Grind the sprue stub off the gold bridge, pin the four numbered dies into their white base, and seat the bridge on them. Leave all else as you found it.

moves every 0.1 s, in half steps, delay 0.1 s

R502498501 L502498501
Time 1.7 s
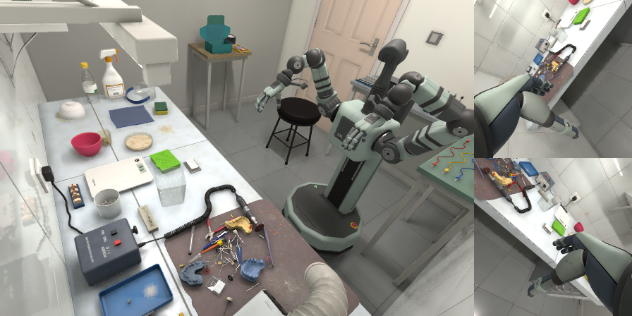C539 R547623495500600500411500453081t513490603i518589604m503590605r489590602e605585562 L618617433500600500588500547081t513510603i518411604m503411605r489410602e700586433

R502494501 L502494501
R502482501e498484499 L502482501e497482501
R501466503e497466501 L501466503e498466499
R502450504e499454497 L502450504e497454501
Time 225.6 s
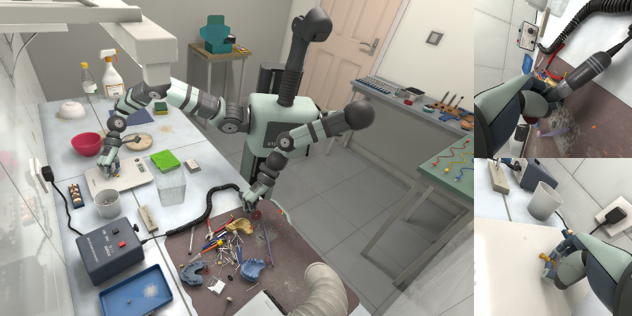C539 R399678428514598484467489406000t515528590i516544592m506537553r492536547e442591454 L532672392516595474588498548000t513463603i520456604m505460603r492464547e601582417

Rt500499500i500501500
Rt500498500i500501500
Rt500497500i499503500
Rt500492501i499509499m500500502r500499502
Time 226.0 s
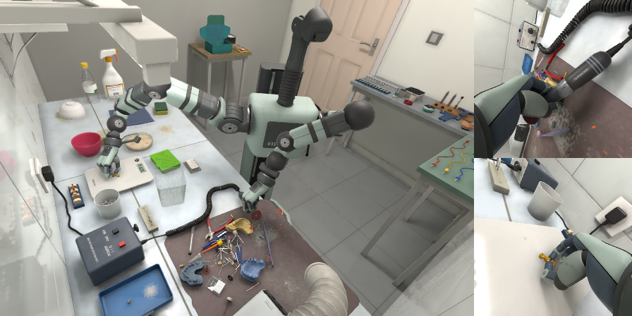C539 R399678428514598484468489406002t515527590i516546592m506537553r492536547e442591454 L532672392516595474588498548000t513463603i520456604m505460603r492464547e601582417

Rt499491500i498512499m500500505r500499504
Rt499492501r500499504
Rm500500505r500499505
Rt499496501i500502500m500500504r500499504
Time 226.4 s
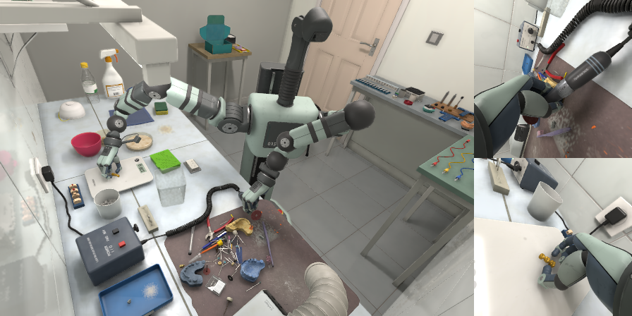C539 R400678428514598484468489406015t514519590i514556591m506537557r492535550e442591454 L532672392516595474588498548000t513463603i520456604m505460603r492464547e601582417

R502500504m500499504r500499504
hold
hold
hold
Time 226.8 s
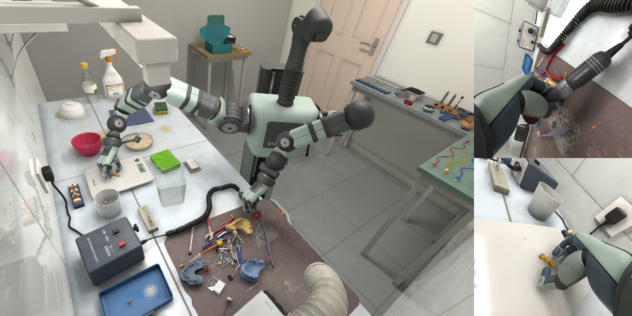C539 R400678428514598484468489406018t514517590i514558591m506536562r492534555e442591454 L532672392516595474588498548000t513463603i520456604m505460603r492464547e601582417

Rt500499501
R502492501
R502482501
R503480502501498506500t500501500
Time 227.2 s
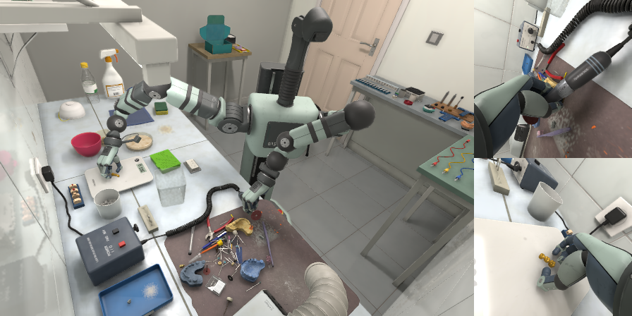C539 R400678428514598484467489406018t514517591i514558591m506536562r492534555e443591454 L532672392516595474588498548000t513463603i520456604m505460603r492464547e601582417

R505484503503498509500t500502499
R502488504504498512500t501503499
R502490504504498512500t501503500
R502492504504496512500
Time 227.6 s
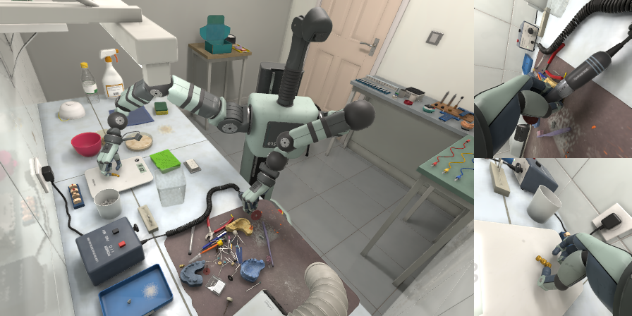C539 R400675428509599486469489405017t514518590i514558591m506536562r492534555e445588452 L532672392516595474588498548000t513463603i520456604m505460603r492464547e601582417

R503492502505496513500t500502500
R502492504504498512500
R502492504503498509500
R502494504503498507500
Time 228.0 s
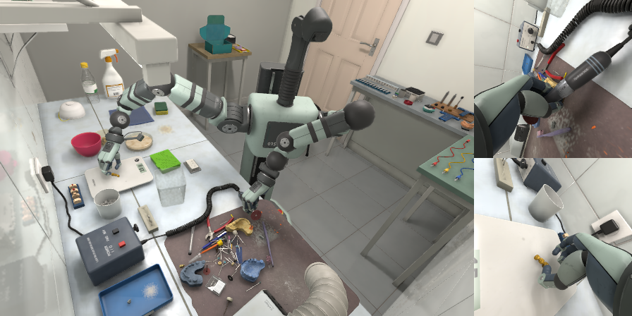C539 R399674429500599489472490405014t514521590i514558591m506536562r492534555e447586449 L532672392516595474588498548000t513463603i520456604m505460603r492464547e601582417

hold
hold
hold
hold
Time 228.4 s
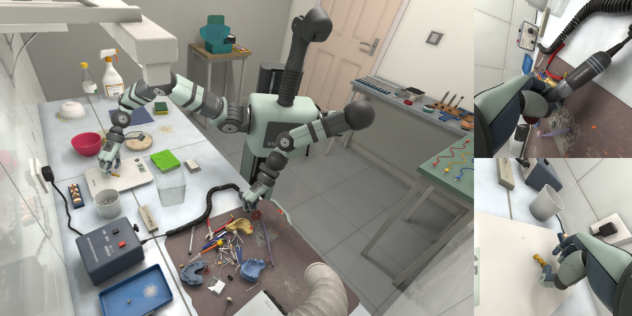C539 R399673429497600491473490404014t514521590i514558591m506536562r492534555e448585448 L532672392516595474588498548000t513463603i520456604m505460603r492464547e601582417

hold
hold
hold
hold
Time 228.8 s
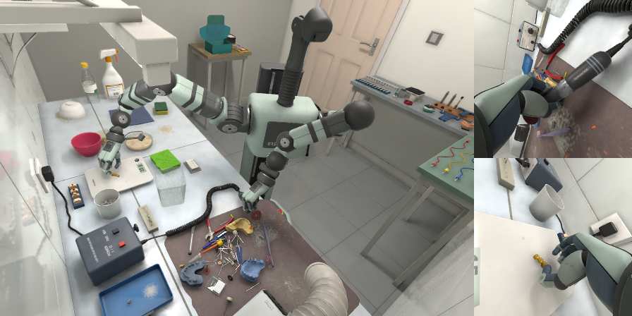C539 R399673429497600491473490404014t514521590i514558591m506536562r492534555e448585448 L532672392516595474588498548000t513463603i520456604m505460603r492464547e601582417

hold
hold
hold
R506480499t500498500i500502500
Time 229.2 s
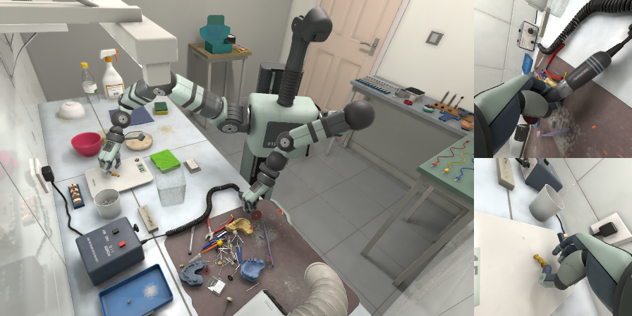C539 R399673429497600491473490404014t514521590i514558591m506536562r492534555e448585448 L532672392516595474588498548000t513463603i520456604m505460603r492464547e601582417

R509458497t499494500i499505500
R516430491t498491501i499508500
R521410483499498502500t499489501i499510501
R534406468498492503500t499489505i499511505 Lt500491497
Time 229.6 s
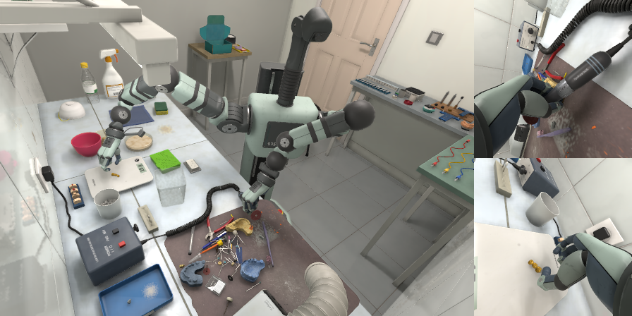C539 R401666428497600490473490404021t514516591i514563592m506536562r492534555e452580447 L532672392516595474588498548000t513463603i520456604m505460603r492464547e601582417

R547418450499486504500t499488509i499512509e561450486 Li498505498
R559446432500478507500t500489511i500511511e560458483
R568472418499470512500t501489509i500509509e555472470
R573490415500466514500t501490504i500507504
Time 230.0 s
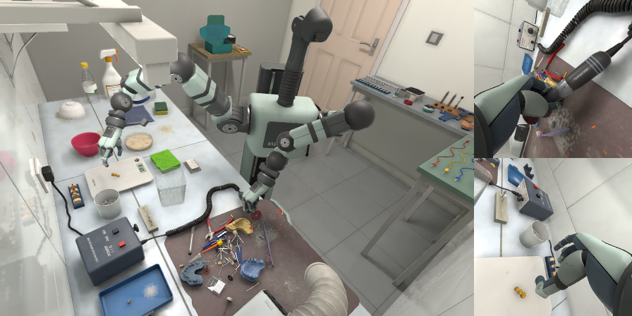C539 R409649417495599489483489402043t512502600i512578601m506536562r492534555e465570444 L532672392516595474588498548000t513463604i520456604m505460603r492464547e601582417

R572496413500466514500t501492501i500506500
R566500412498466513500t500496500i501505499
R557502410496464512500t499497499e523500477
R546504408495464514500e510506482
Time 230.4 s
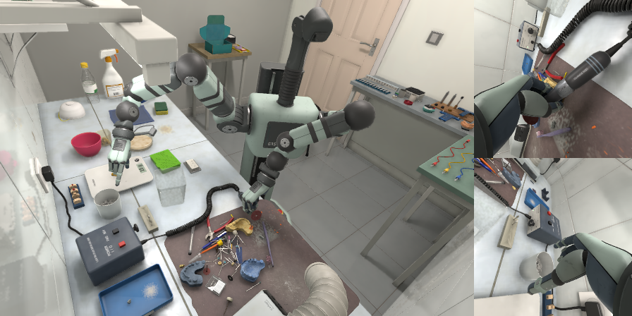C539 R423648399488598487508488401058t514491604i512587604m506536562r492534555e475568434 L532672391516595474588498548000t513463604i519456604m505460603r492464547e601582417

R536506408494464513500
R526510409494464513500
R519512409494464513500
R512514411494464513500
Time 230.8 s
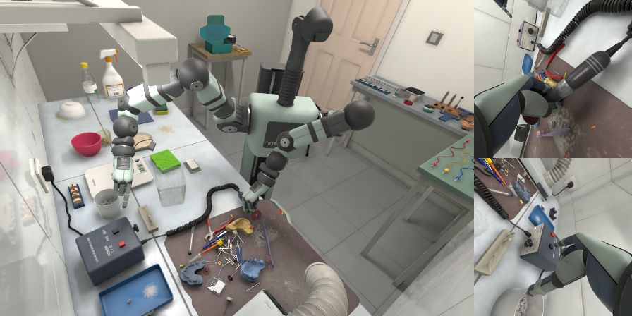C539 R431650379483596480535487407060t513490603i513589604m506536562r492534555e476571430 L532672392516595474588498548000t513463604i519456604m505460603r492464547e600582417

R511514418492466512500
R509510434493474510500
R507506454495482507500
R506502477498490503500
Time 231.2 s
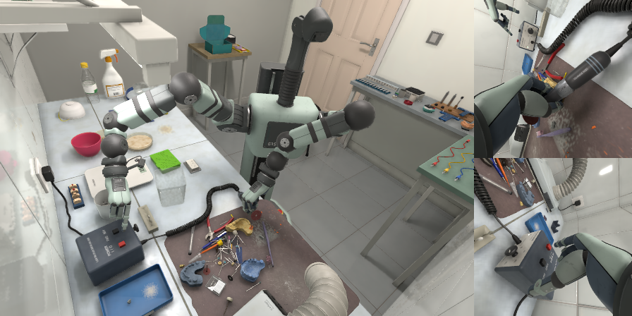C539 R432653361481594472556487418060t512490603i513589604m506536562r492534555e471579424 L532672392516595474588498548000t513463604i519456604m505460603r492464547e601582417

hold
hold
hold
hold
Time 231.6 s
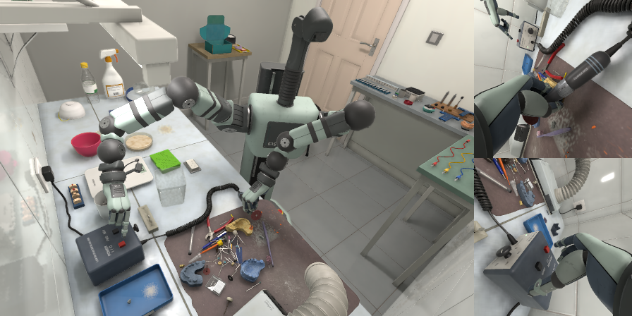C539 R433654358481593470560487421060t512490603i513589604m506536562r492534555e470581423 L532672392516595474588498548000t513463604i519455604m505460603r492464547e601582417

R501498503
Rt500498500i500502499m500501502
Rt500493497i501509496m499506515r500500508
Rt500486493i503516491m498529532r498512530
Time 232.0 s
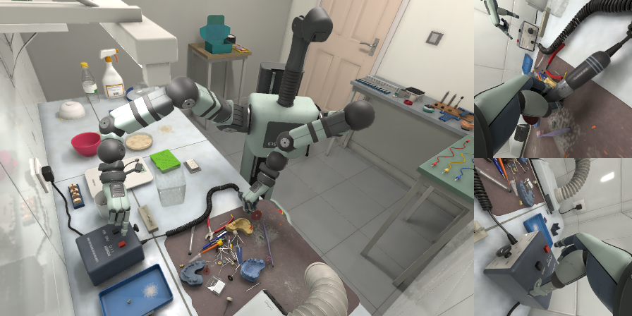C539 R433654358481593470560487421061t512489603i513589604m506536563r492534555e470581423 L532672392516595474588498548000t513463604i519455604m505460603r492464547e601582417

Rt499484489i504519487m498555531r496548541 Lt499491496
Rt499486489i503514489m498565514r497570526
Rt500492492i502509492m500547499r499561506
Rt501495495i501504496r502533493 Lt499492497
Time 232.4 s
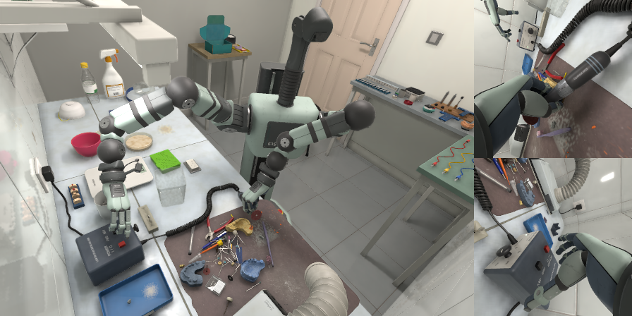C539 R433654358481593470560487421081t512474594i517606594m503585599r488573598e470581423 L532672392516595474588498548000t513463603i519456604m505460603r492464547e601582417

Rm501510495r501514493
Rr501508495
Ri500498501m500501500r500502500
R499504497t500503503i500495504m500496504r500496504
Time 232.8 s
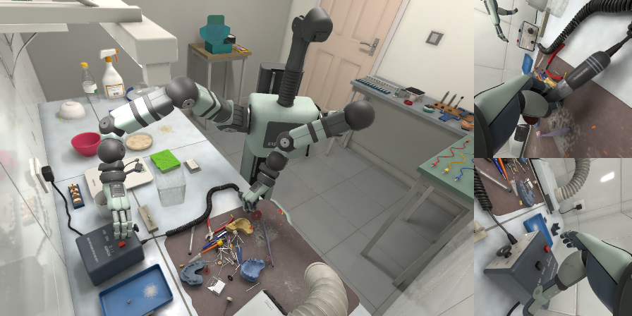C539 R433654358481593470560487421081t513469589i518610590m503609591r490608589e470581423 L532672392516595474588498548000t513463603i519456604m505460603r492464547e601582417

R496514492t500504504i500495504m500496504r500495504
R494526488t500504504i500495504m500495504r500495504
R493532485t500503503i500496503m500496503
R494530491t500502502
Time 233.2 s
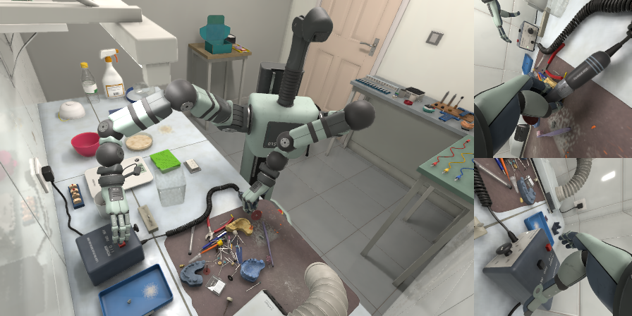C539 R432657356481593470560487421081t513472593i517605594m503606595r490605593e468583422 L532672392516595474588498548000t513463603i519456604m505460603r492464547e601582417

R497524498t500502501
R502512501t500500499
R503504502t500504502i500496502m500498501
Rt500501500i501500500m500500501
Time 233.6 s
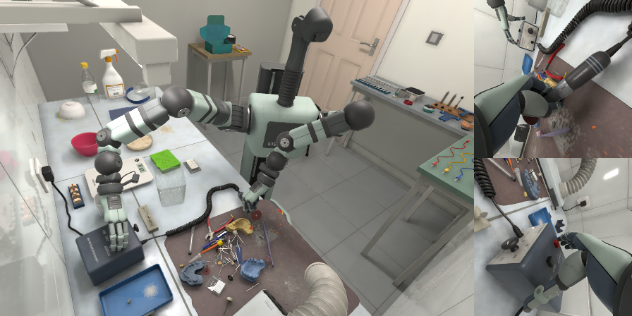C539 R430662355481593470560487421081t513475594i517602596m503603597r490603595e466587420 L532672392516595474588498548000t513463603i519456604m505460603r492464547e601582417

Rt500501501i500499501m500499501
Rt500505503i500497502m500498501
Rt500499500i500498501m500497502r500496502
R502496504t500502501i500497502m500496502r500495503 Li499505499
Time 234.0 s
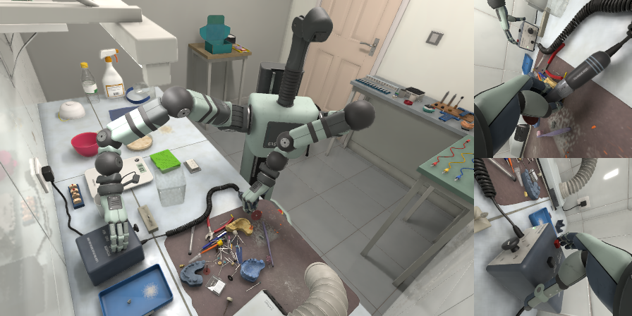C539 R431662355481593470560487421081t513477596i518600597m503602598r490603595e466587420 L532672392516595474588498548000t513463603i519456604m505460603r492464547e601582417

R501496506498500499500t500502502
R501494506 Li499505498
Rt500504502r500497502
Rt500508503i500494502m500497501r500496503
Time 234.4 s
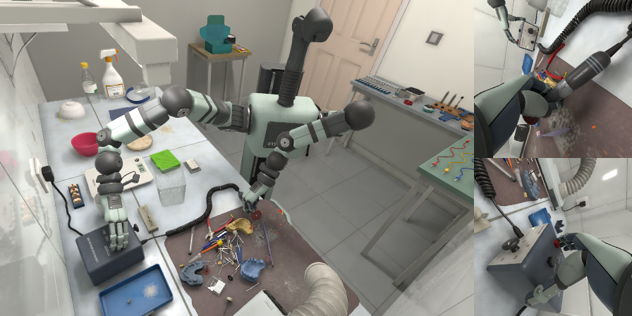C539 R431662355481593469560486421081t513480598i518599598m503598600r490598597e466587421 L532672392516595474588498548000t513463603i520455605m505460603r492464547e601582417

Rt500515505i500490504m500495502
Rt500512504i500491503m500496501
Rt500508502i500492503m500496501r500497501
Rt500509502i500495502m500497501r500497501
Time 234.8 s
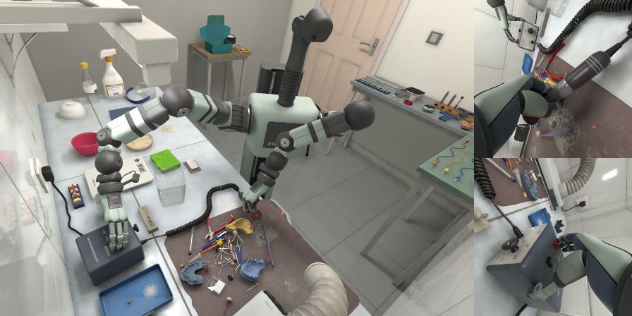C539 R430662355481593470560486421081t513488601i518594601m503594602r490594600e466587421 L532672392516595474588498548000t513463603i520455604m505460603r492464547e601582417

R504498501t501519504i500489504m500494502
R503496502t501526504i500485504m500493502 Lt498491497
R503496502498500499500t501526503i500484504m500492502
R504498501t500529502i500482505m500491503r500496501
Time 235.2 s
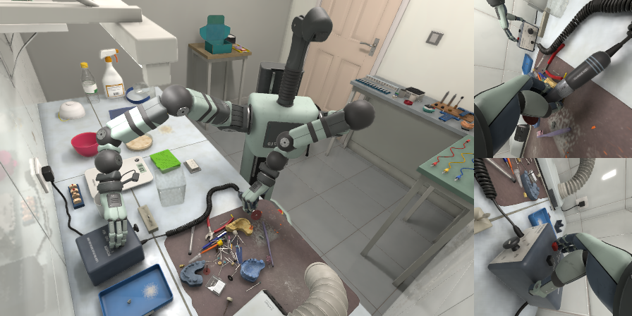C539 R430661356481593469560486421081t513492603i517590602m503588603r490592601e465587421 L532672392516595474588498548000t513463604i520455604m505460603r492464547e601582417

R504496501t500519502i500486505m500496502r500493501
R504496501t500511502i500491504m501501501
R504498501t500506501i500493503m501504500
Rt500503501i500495502m501506500
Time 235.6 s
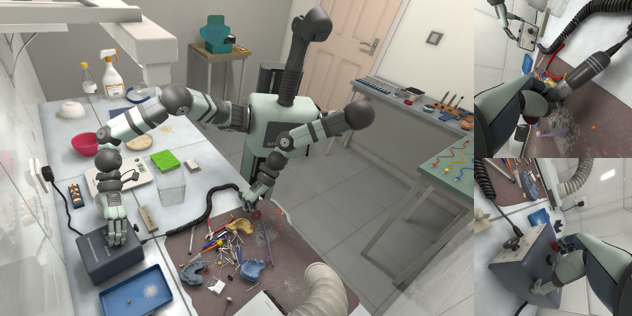C539 R430661356482593469559485421081t513492604i517591603m503584606r490586602e465587421 L532672392516595474588498548000t513463604i520455604m505460603r492464547e601582417

Rt500501500i500496501
R503498502t501500500i500497501
Rt500501500i500498501m500499500
R503502499i500501500
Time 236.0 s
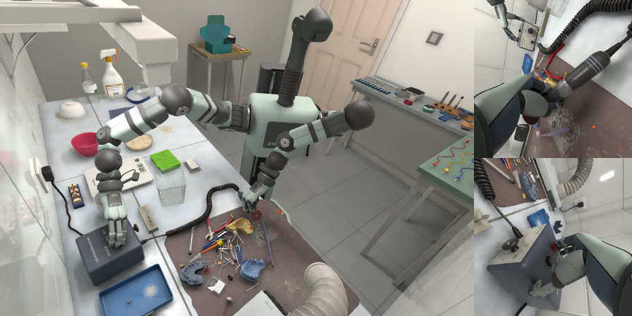C539 R430661356482593468560484421081t513489603i517590604m504589606r490585602e465587422 L532672392516595474588498548000t513463604i520455604m505460603r492464547e601582417

R503502495502500504500t500501500m500499500r500501500
R503492495t500500501i500501499m500501500
R507480497t500500501i500502499r500502500
R510464507502500501500t499500500m500502499r500502500 Lm500503499
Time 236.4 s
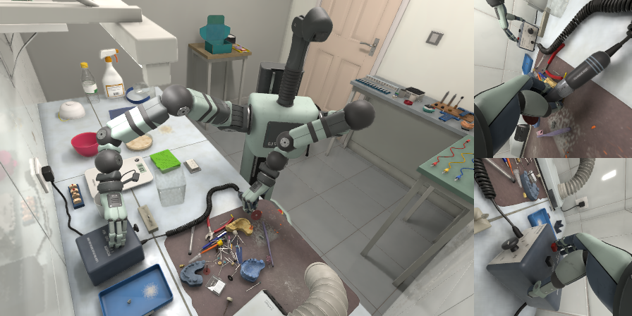C539 R430661355481593469560486421081t513488602i517591603m504588606r490586602e466586421 L532672392516595474588498548000t513463604i520455604m505460603r492464547e601582417

R513454516t500499500i500506497m500504498r500504500
R514458519t500495497i501511494m500508496r500509497
R511470515t500491495i501511493m500511494r500510495
R506484509t499491494i500509494m500511493r500508495 Lm499503498
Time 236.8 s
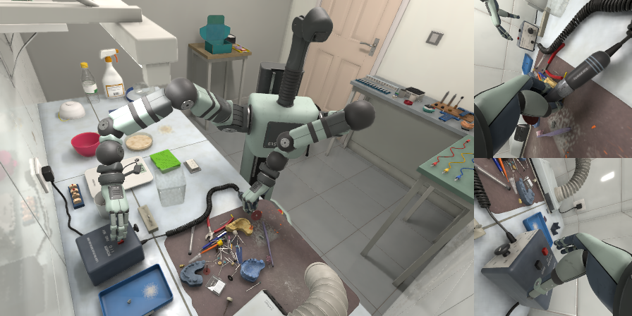C539 R432654357481593470560487421081t513486602i517593603m504593604r490590602e469581423 L533672392516595474588498548000t513464604i520455604m505460603r492464547e601582417

Rt499494496i500506495r500508495
Ri500505496m500503498
Rt501500499i501503497m500499501
Ri501504497m500498501
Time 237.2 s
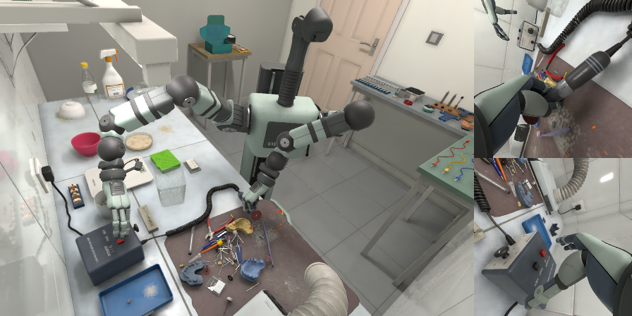C539 R433652358481593470560487421081t512477596i517600599m504603597r490601596e470580424 L532672392516595474588498548000t513463604i520455604m504461603r492464547e601582417

Rt501502502i500501499m500490503r500497501
Rt502505504i497496502m500466500r499477505
Rt502508505i496491504m500445483r500443490
Rt500510505i496491504m501448466r501439470
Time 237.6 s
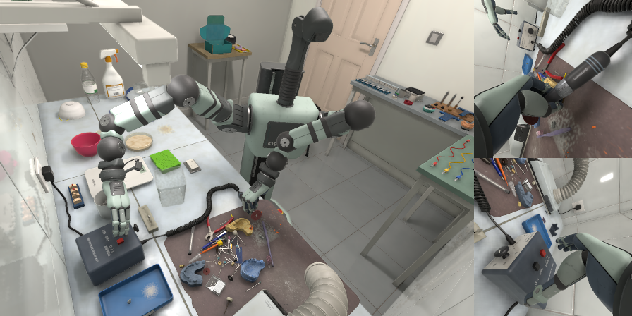C539 R433652358481593470560487421081t514480599i516597601m503580600r489588599e470580424 L532672392516595474588498548000t513463604i520455604m504461603r492464547e601582417

Rm503468468r503458458
Rm502489481
Rt499502501m500497493
Rm500499495r500499495
